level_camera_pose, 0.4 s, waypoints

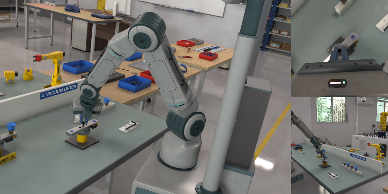R -180 614 1262, -15 87 46, 96 1 29, 12. Camera 717, 5 35 94, 99 -14 0
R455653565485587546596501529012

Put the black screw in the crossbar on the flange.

R455655565484587546596501529000
